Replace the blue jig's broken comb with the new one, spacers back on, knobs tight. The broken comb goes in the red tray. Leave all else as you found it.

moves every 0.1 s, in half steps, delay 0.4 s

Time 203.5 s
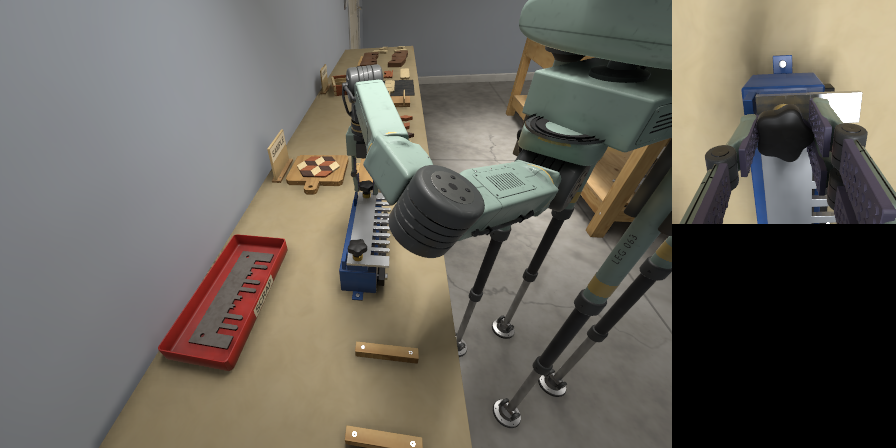C540 R512608416500600500596500471036e528563328

R500500500500616500500e504492498
R500500500500614500500e499504498
R500500500500616500500e499504498
R500500500500616500500e497508499
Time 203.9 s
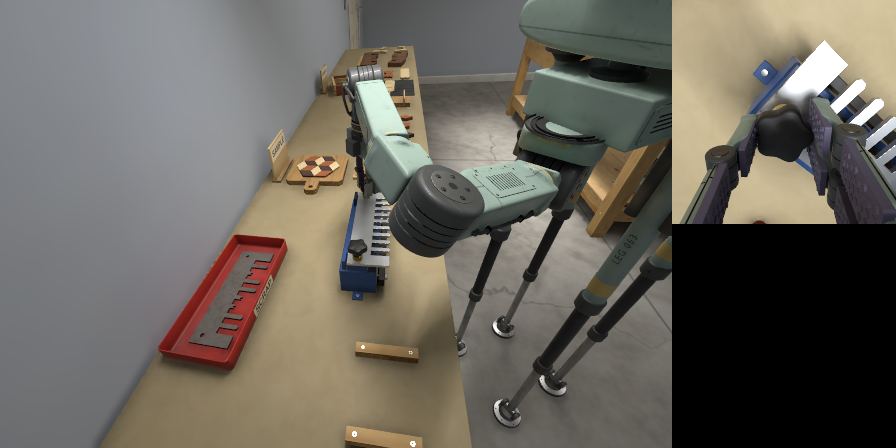C540 R512608416500600500545500411036e528563328

R500500500500616500500e497508499
R500500500500614500500e499504498
R500500500500610500500
R500500500500570500500e496512500
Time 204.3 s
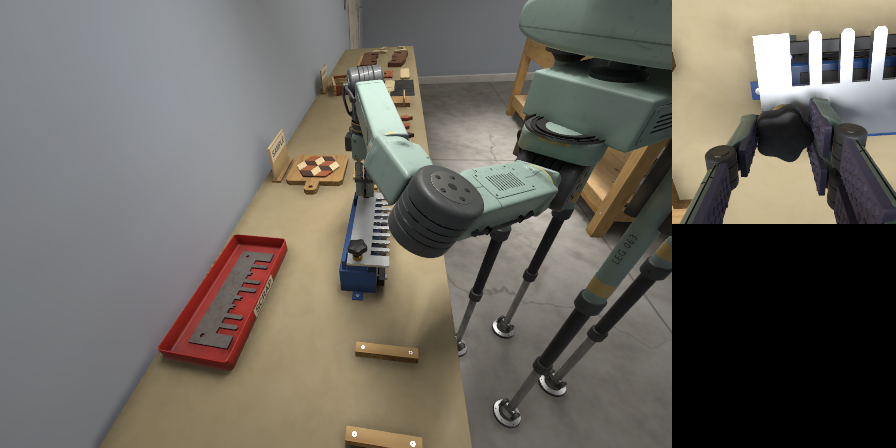C540 R512608416500600500467500406036e528563329

R500500500500528500500
hold
hold
R500500500500500500511
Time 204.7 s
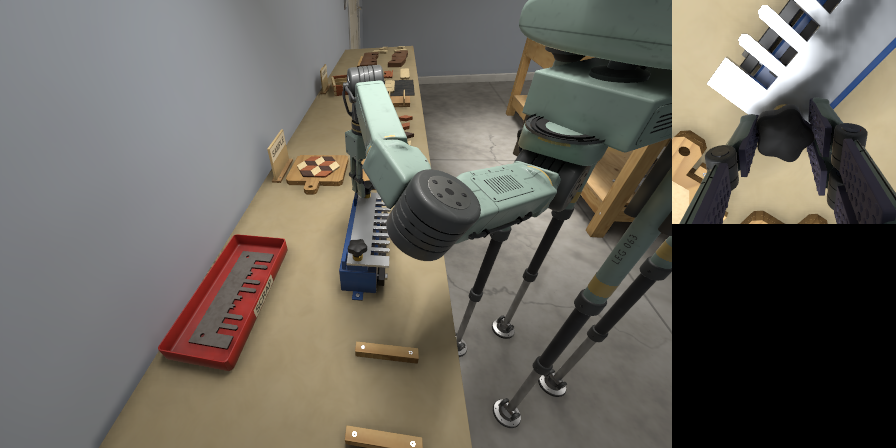C540 R511608416500600500411500455036e527565329

hold
hold
hold
R500500500500492500500
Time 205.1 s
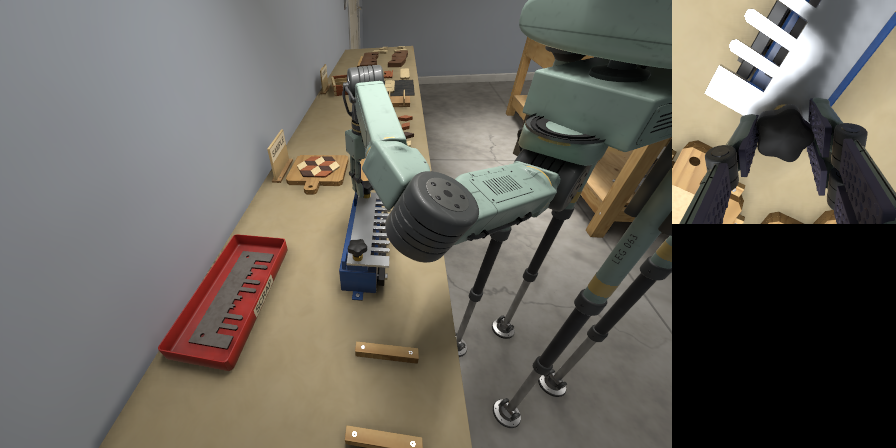C540 R511608416500600500409500459036e527565329

R500500500500456500500
R500500500500414500500
R500500500500390500500
R500500500500384500500
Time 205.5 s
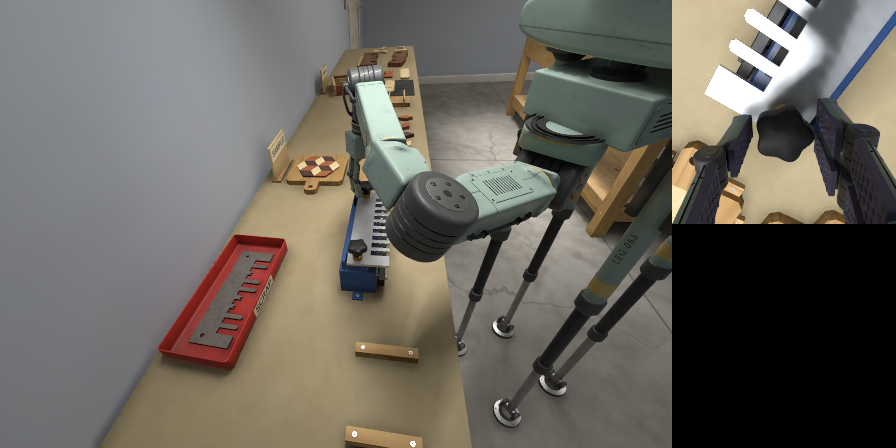C540 R511608416500600500409500459047e527565329

R500500500502384499500e527448497
R499500498502384499500e516472497
R501498497500386500500e505494498
R500500500500384500500e496508500
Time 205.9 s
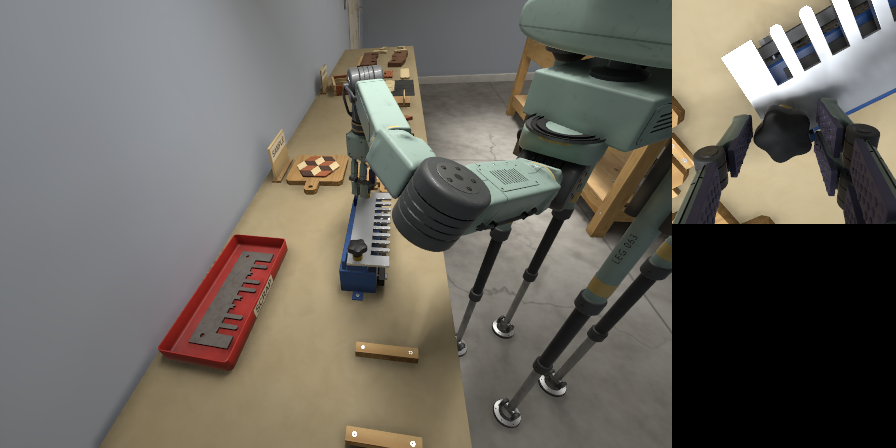C540 R512608416500600499446499416047e529560328

R500500500500386500500e500498500
R500500500500388500500e500500500
R500500500500384500500e498506501
R500500500500386500500e498504501
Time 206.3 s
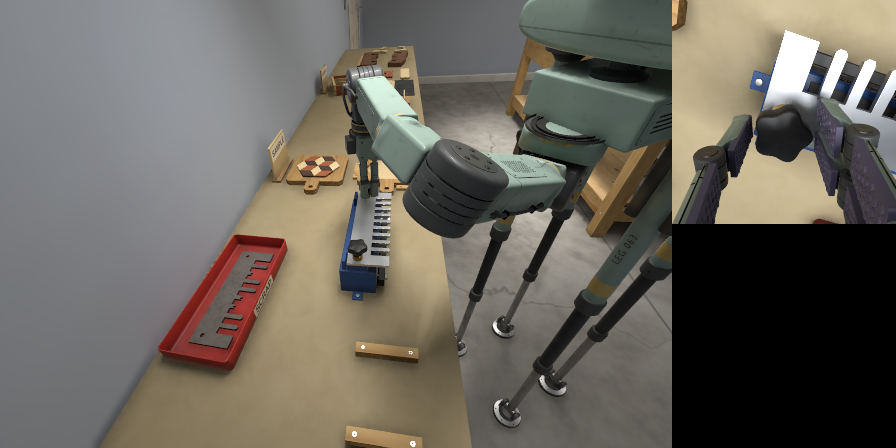C540 R512608415500600500525500403047e532554328

R500498500500386500500e500500500
R500498500500384500500e503494501
R500500500500386500500e500500500
R500500500500384500500e503494501
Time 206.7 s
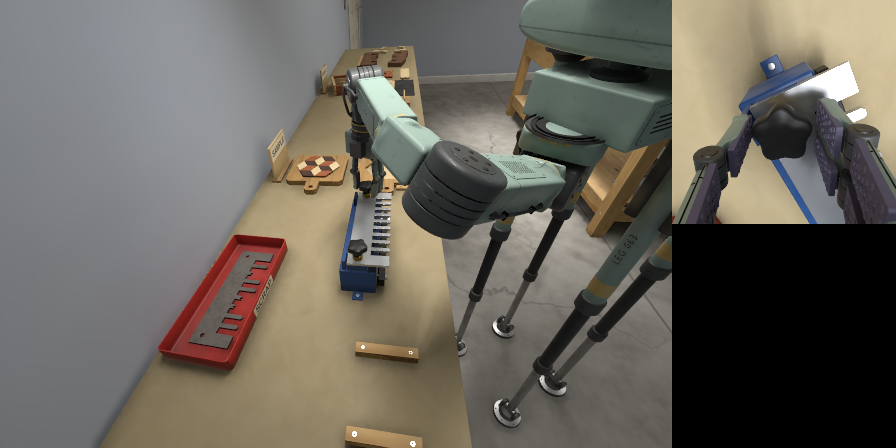C540 R512608416500600500587500451047e532554328

R500500500500388500500e496506502
R500500500500386500500e503496501
R500500500500384500500e498502501
R500500500500384500500e500500500
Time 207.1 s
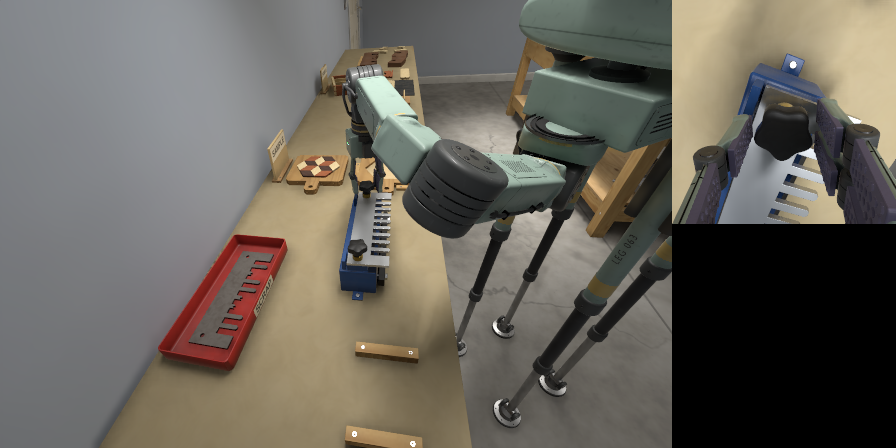C540 R512608416500600500596500530047e532554328

R500500500500386500500e497506499
R500500500500384500500e503496501
R500500500500384500500e500500500
R500500500500386500500e496506502
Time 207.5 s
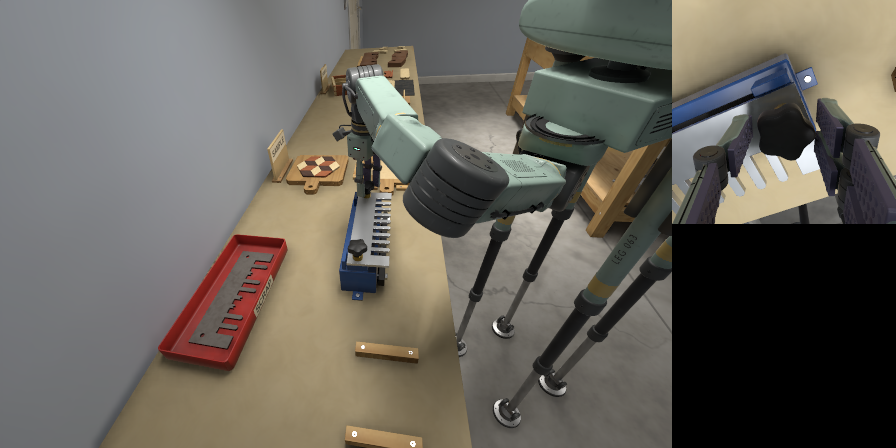C540 R512608416500600500545500589047e532554328

R500500500500384500500e498502501
R500500500500386500500e499500503
R500500500500384500500e503494501
R500500500500392500500
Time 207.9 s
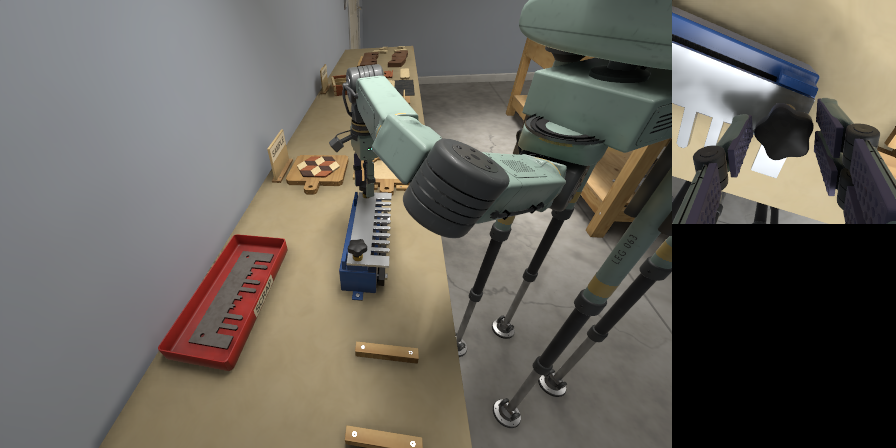C540 R512608416500600500467500594047e532554328

R500500500500430500500
R500498500500470500500
R500500500
R500500500500500500460
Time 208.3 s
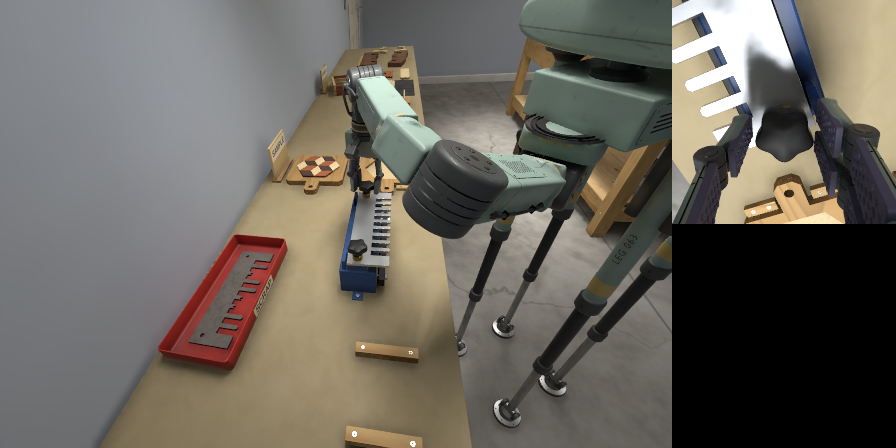C540 R512608416500600500409500542047e532554328

R500500500500502500460
R500500500500500500460
R500500500500500500461
hold
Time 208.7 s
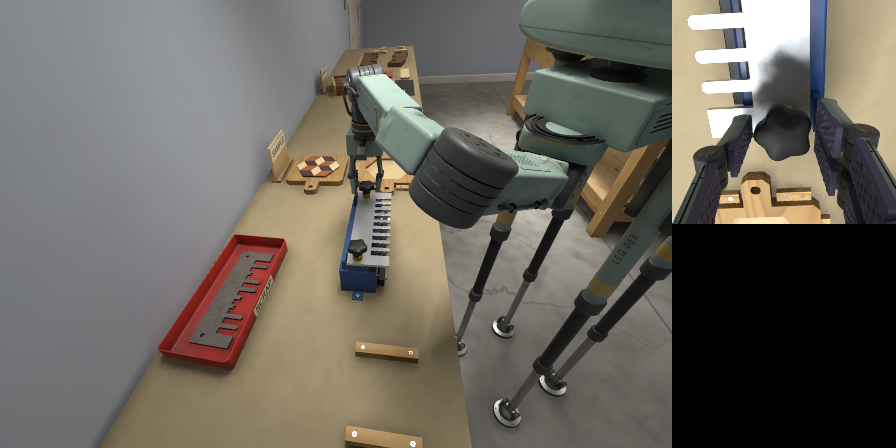C540 R511608416500600500402500521047e534550328

hold
hold
hold
R500500500500546500500e487528499
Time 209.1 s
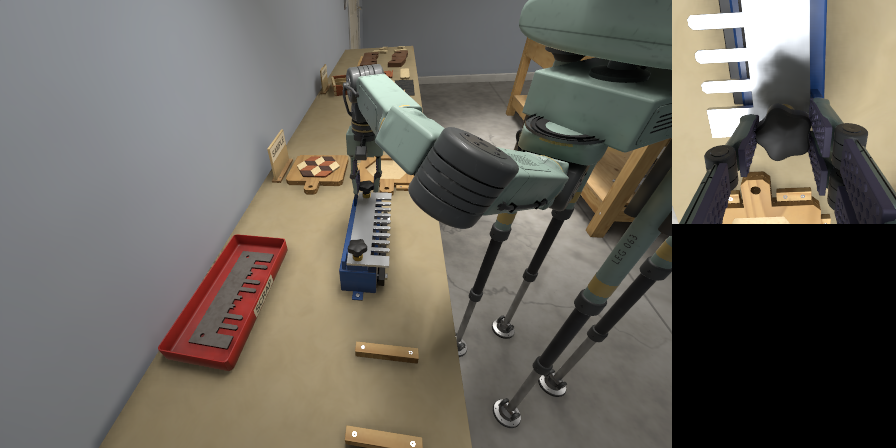C540 R511608416500600500402500521036e534550328

R500500500500590500500
R500500500500616500500
R502500499500616500500e476552504
R502500499500614500500
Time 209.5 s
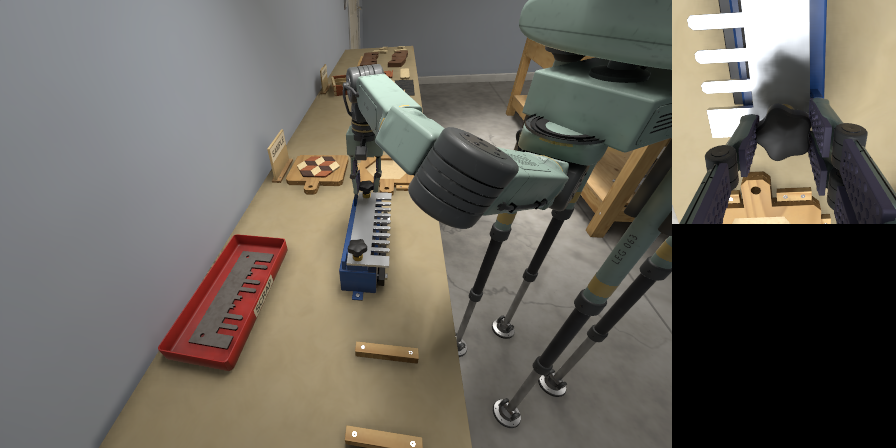C540 R511608416500600500403500522036e534550328

R502500499500616500500e490522502
R502500499500614500500e496508502
R500500500500616500500e502494499
R502500499500616500500
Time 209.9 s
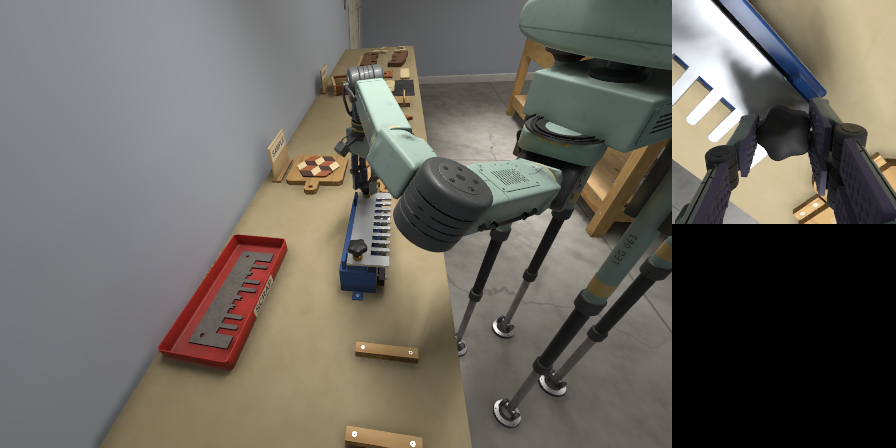C540 R511608416500600500448500585036e529560328

R502500499500616500500e504492498
R502500499500618500500
R502500499500614500500e504490500
R500500500500614500500e500500500
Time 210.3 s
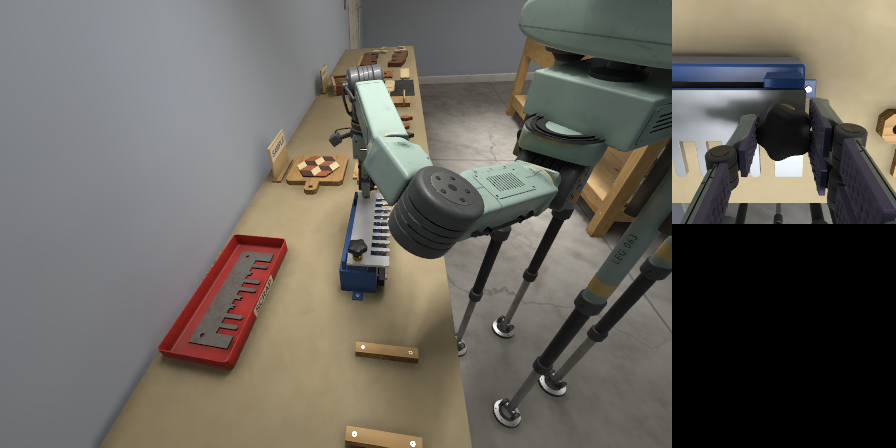C540 R511608416500600500525500597036e528563328

R500500500500616500500e504490498
R499500498500618500500e498504501
R501500497500616500500e504494498
R500500500500618500500e499504498
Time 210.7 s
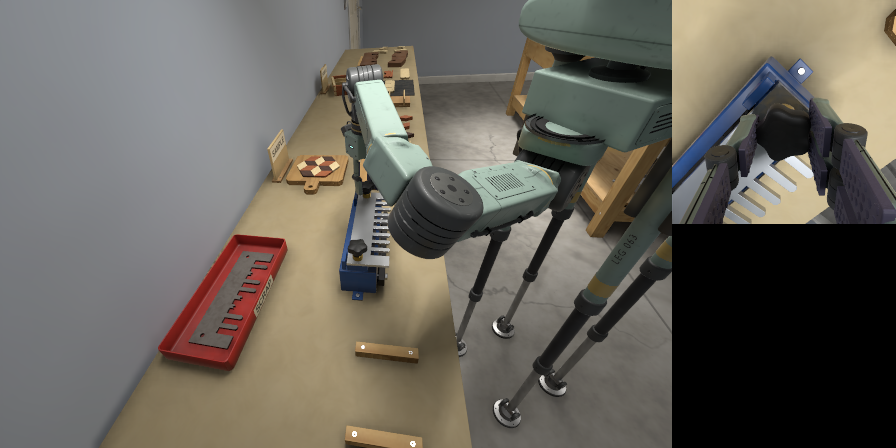C540 R511608416500600500587500548036e528563328

R500500500500614500500e502496499
R500500500500614500500e497508499
R500500500500614500500e499504498
R499500498500618500500e499506498
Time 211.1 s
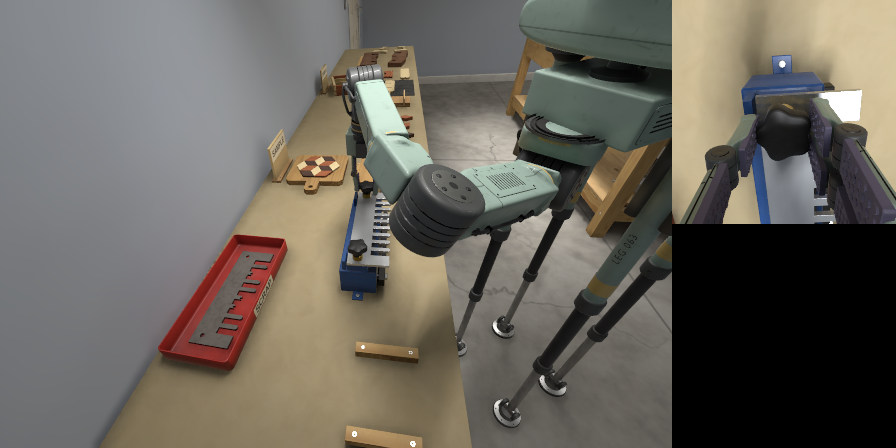C540 R512608416500600500595500468036e528563328

R500500500500614500500e503496497
R500500500500614500500e501500497
R500500500500618500500e501498497
R500500500500618500500e499504498
